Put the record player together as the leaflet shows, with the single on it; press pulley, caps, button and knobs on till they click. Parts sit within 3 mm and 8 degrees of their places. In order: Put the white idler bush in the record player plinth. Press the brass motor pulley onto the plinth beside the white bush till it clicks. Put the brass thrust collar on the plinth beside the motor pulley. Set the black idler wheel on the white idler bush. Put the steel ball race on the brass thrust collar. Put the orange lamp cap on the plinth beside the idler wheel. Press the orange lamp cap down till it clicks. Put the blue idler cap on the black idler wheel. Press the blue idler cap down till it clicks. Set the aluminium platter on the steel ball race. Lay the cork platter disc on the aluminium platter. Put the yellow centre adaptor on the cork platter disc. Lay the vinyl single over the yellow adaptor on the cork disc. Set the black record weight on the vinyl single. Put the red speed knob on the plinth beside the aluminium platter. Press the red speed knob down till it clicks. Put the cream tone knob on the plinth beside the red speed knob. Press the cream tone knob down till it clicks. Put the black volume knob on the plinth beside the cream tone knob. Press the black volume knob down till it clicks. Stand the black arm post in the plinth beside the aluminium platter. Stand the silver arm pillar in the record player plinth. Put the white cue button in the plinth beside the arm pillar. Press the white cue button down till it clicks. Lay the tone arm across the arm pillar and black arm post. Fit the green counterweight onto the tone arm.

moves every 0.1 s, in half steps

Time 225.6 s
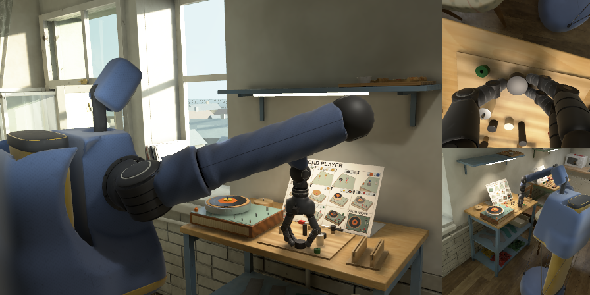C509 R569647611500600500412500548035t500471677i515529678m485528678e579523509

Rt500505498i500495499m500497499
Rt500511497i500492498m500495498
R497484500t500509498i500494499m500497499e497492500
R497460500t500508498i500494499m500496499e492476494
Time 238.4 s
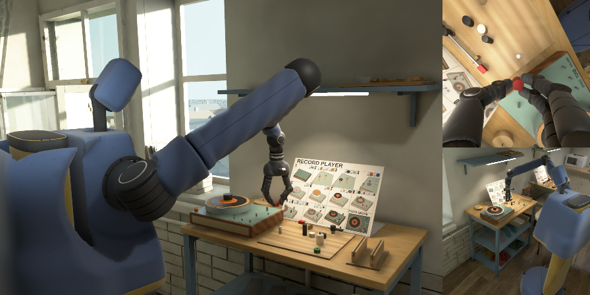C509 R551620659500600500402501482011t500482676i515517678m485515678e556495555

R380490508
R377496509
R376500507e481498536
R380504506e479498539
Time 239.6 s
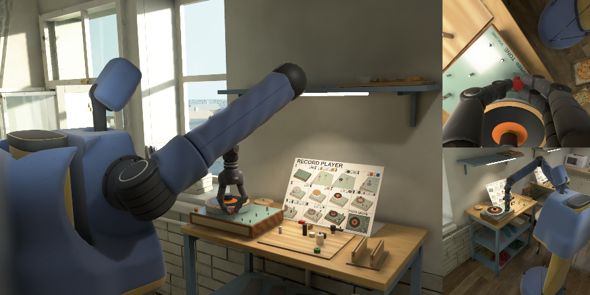C509 R506630661500600500402500482011t500483676i515517678m485515678e550498571

hold
R501500498
R505500494497500500500
R506500492
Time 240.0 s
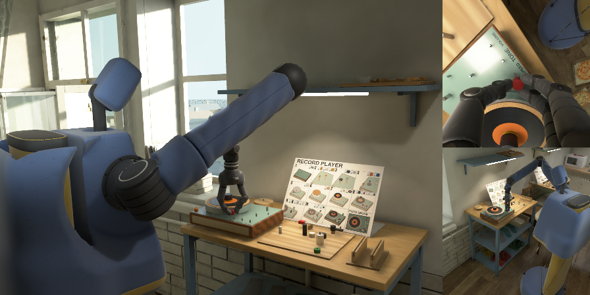C509 R507630661500600499402500482011t500483676i515517678m485515678e550498571

R506500492496500499500
R506500492
R505500494
R502500494498500499500
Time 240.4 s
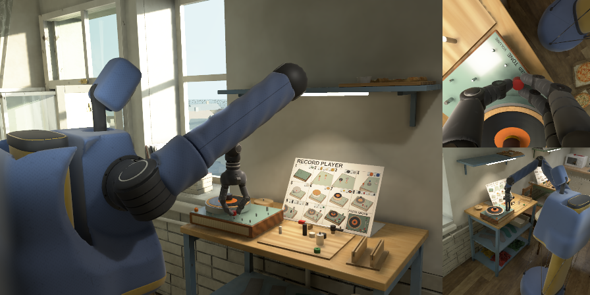C509 R509630659500600497402500482011t500483676i515517678m485515678e551498570

R500502497
R497504500
R497506500
R497508500
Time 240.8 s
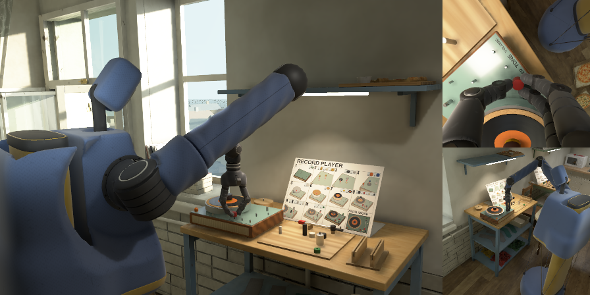C509 R509631659500600497402500482011t500483676i515517678m485515678e551499571

R497508500
R497508500e498506506
R497510500e498506506
R497508500
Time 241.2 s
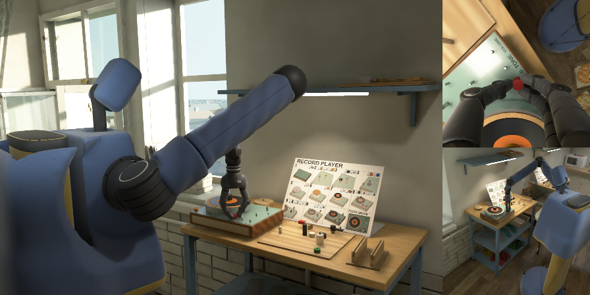C509 R509634659501600497402500482011t500483676i515517678m485515678e550500572

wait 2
Rt500516493i500485494m500488495
Rt500521490i500481492m500484493
R497508500t500522490m500483493
R497514500i500481492
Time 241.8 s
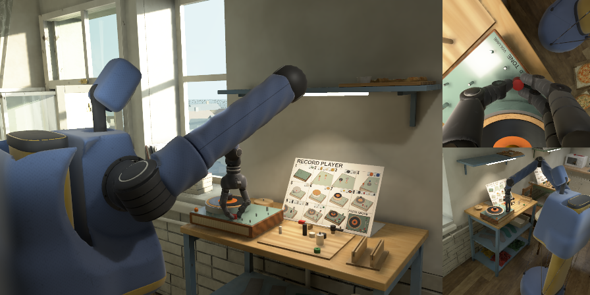C509 R509634659500600497402500482010t500483676i515517678m485514677e551500572

R497518500t500522490
R497524500t500523489i500482493
hold
R497522500
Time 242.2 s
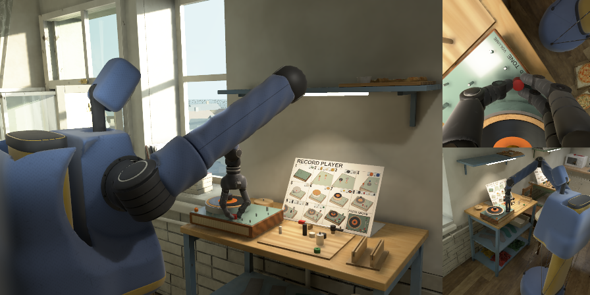C509 R509635659501600497402500482010t500483675i515517677m485514677e551501572

R497512500
R497500500
R496498499
hold
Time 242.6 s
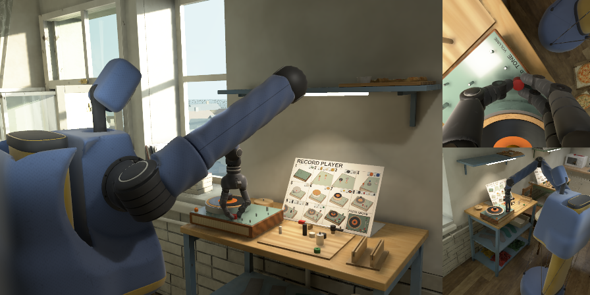C509 R509634659500600497402500482010t500483675i515517678m485514677e551501572

hold
Rt500528486i500476490m500478490
R497502500t500529484i500475489
R497512500t500530484m500477489
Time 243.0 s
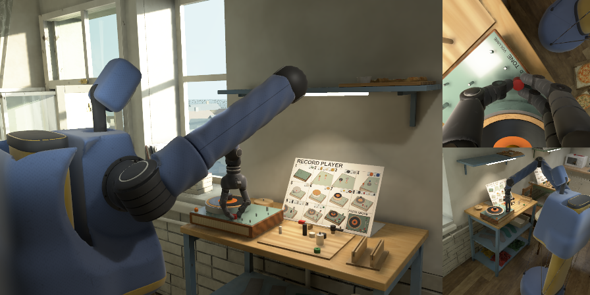C509 R509634659500600497402500482009t500484675i515517678m485514677e551500572

R496522499
R496530499
R496538499
hold
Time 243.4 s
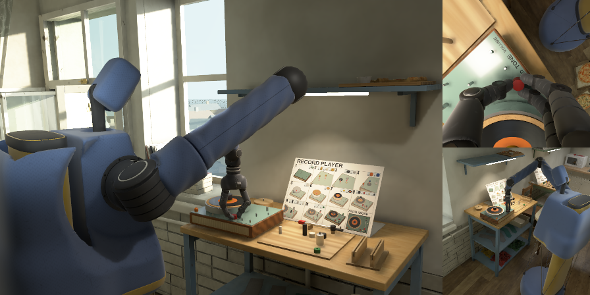C509 R509635659501600498402500482009t500484675i515517677m485513676e551501572

R497536500
R497520500e499508507
R497502500
R496500499
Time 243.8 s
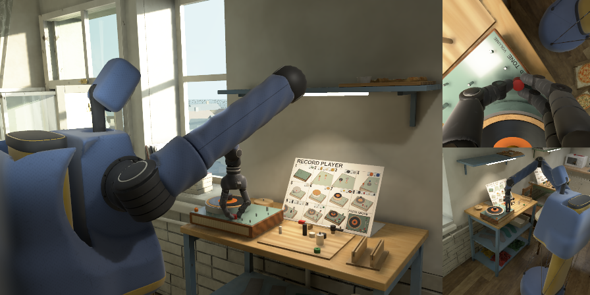C509 R509635659501600497402500482009t500484675i515517677m485513676e551500572

R496500499
hold
hold
R496488499t500525488i500479491m500482492
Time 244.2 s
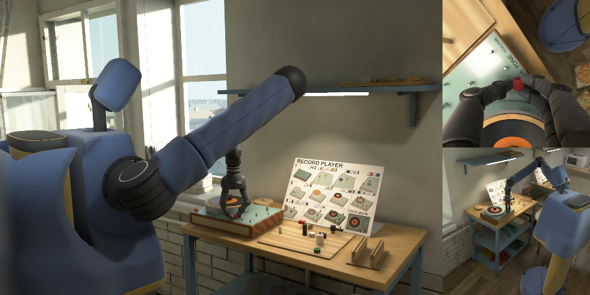C509 R509634659500600497402500482009t500484675i515517677m485513676e551500572

R496476499t500522490i500482493m500484494
R497472500t500519492i500483494m500486495
R496478502t500518493i500485495m500487495
R487488513t500516494i500485495m500488495
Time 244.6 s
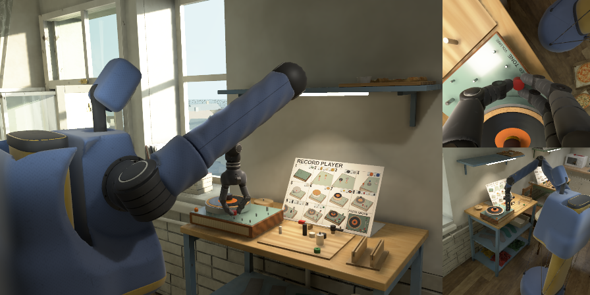C509 R509630659501600497402500482010t500484676i515518678m485514677e550498570

R480496522i500486495
R482500519t500515494m500489496
hold
Rt500514494i500487495
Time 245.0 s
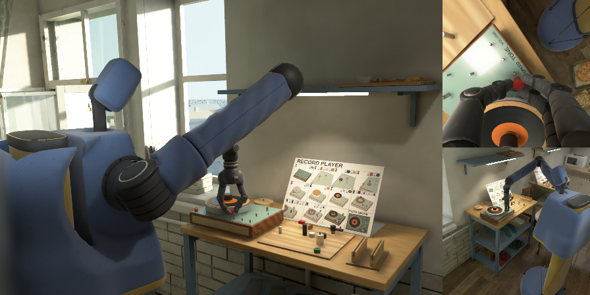C509 R506630662501600496402500482010t500483676i515518678m485514677e548498574

hold
Rm500490496
hold
hold
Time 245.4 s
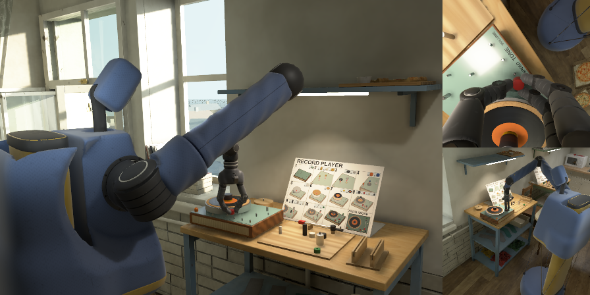C509 R506630662501600497402500482010t500483676i515518678m485514678e548498573

hold
R497500500
hold
hold
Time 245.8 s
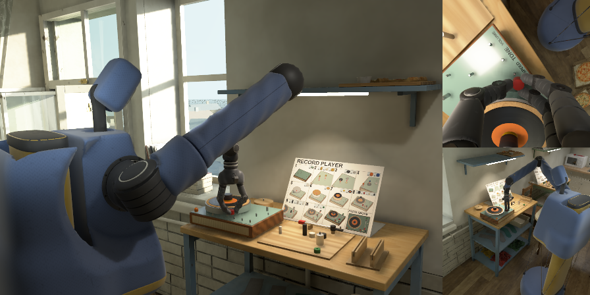C509 R506630662500600497402500482010t500483676i515518678m485514678e548498574

hold
R498498499
R501498496499500502500
R503500493497500500500
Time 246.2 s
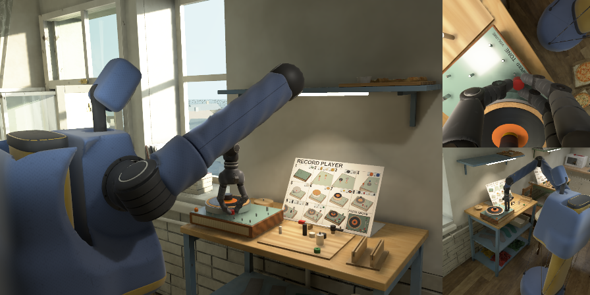C509 R507630661500600496402499482010t500483676i515518678m485514677e549498573

R505500491
R505500491
R506500492499500502500
R506500492e503500497
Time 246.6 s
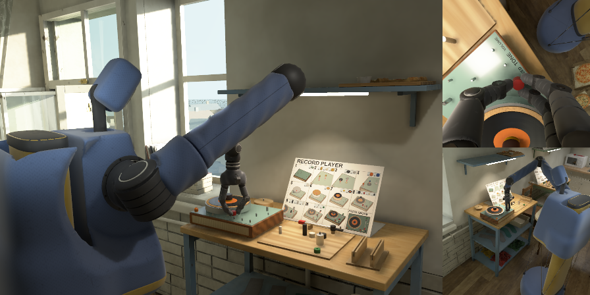C509 R509630659499600495402498482010t500483676i515518678m485514677e550499572

R504500495
R498502499498500499500
R496506499
R497506500
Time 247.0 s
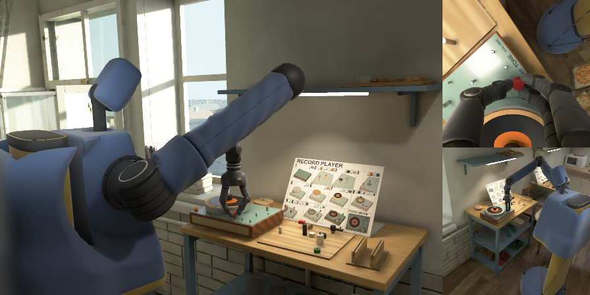C509 R509632659500600494402499482010t500483676i515518678m485514677e549498572

R497508500
R497508500
R497510500
R497508500
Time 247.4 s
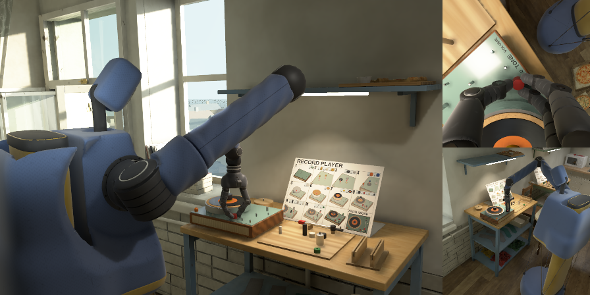C509 R509634659500600494402499482010t500483676i515518678m485514677e550500573

R497506500
hold
hold
hold
R497502500t500520491i500483493m500485494
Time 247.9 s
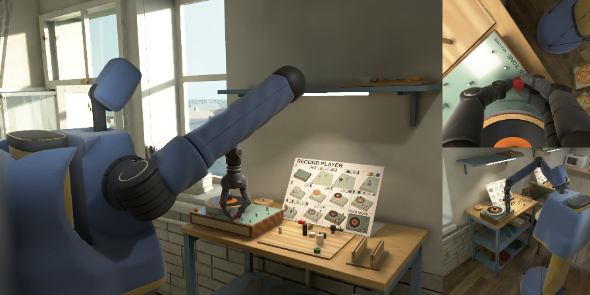C509 R509634659500600494402499482010t500483676i515518678m485514677e550500573

R497508500t500522490i500481493m500484493
R497514500m500483493
R497520500i500481492m500484493
R497526500
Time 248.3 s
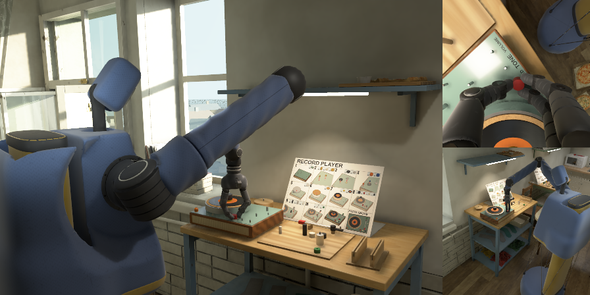C509 R509635659500600495402499482009t500484675i515518678m485513677e550501573

Rt500522490
R496524499
R496512499
R496502499
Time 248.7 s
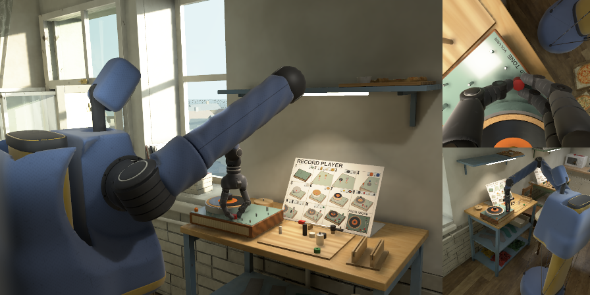C509 R509635659500600495402499482009t500484675i515518677m485513676e550501573

R496500499
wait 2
Rt500528485i500476490m500480491
R497504500t500529485i500475490m500479491
R497512500t500529484i500475489
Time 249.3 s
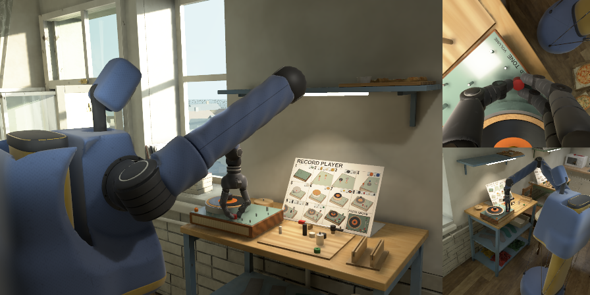C509 R509634659500600494402499482009t500484675i515518678m485513676e550501573

R496522499
R496532499
R496538499
R496540499
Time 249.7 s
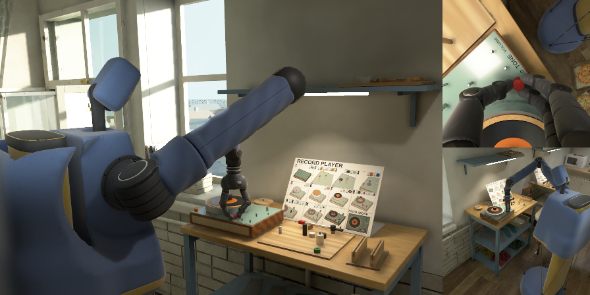C509 R509635659500600495402499482009t500484674i515517677m485513676e551501573

R497536500e504520511
R497520500e501508506
R497504500
R496500499
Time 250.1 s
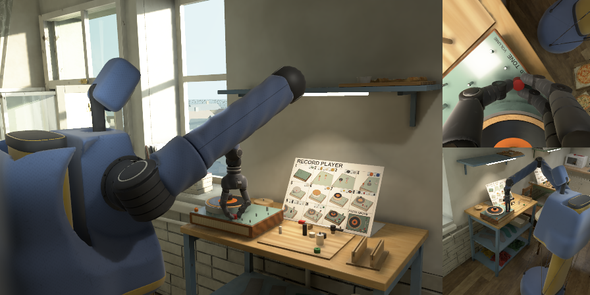C509 R509635659500600495402499482009t500484674i515517677m485513676e550501573

hold
hold
R496488499t500525489i500478492m500482493
R497476500t500521491i500481493m500485494
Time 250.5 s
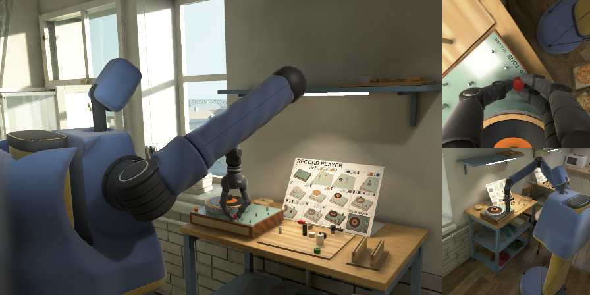C509 R509634659500600494402499482009t500484674i515517677m485513676e550500573

R497472500t500519493i500483494m500486495
R495478503t500517493i500484494m500487495
R486488511t500516493m500488495
R480496522t500515493i500485494m500489495
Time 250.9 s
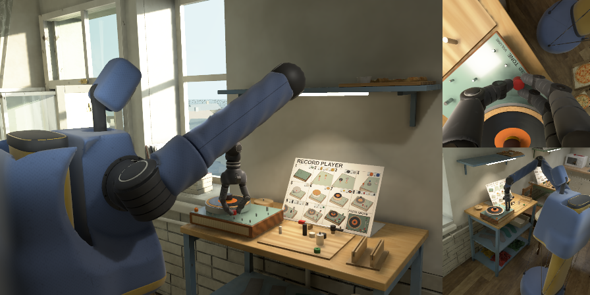C509 R508630660500600494402499482010t500484676i515518678m485514677e549498573

R483500517t500515494i500486495
Rt500514494m500489496
Rm500490496
Ri500487495
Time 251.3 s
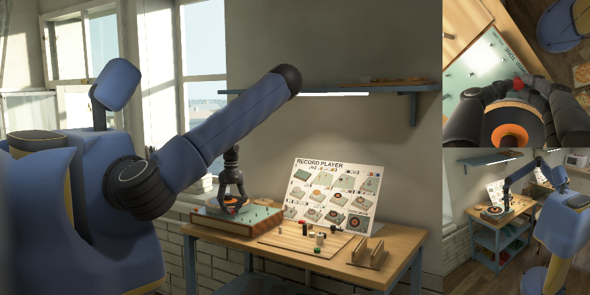C509 R506630662500600494402499482010t500484676i515518678m485514677e548498575

hold
hold
R498498499
R501500496500500503500e505502494
R505500491
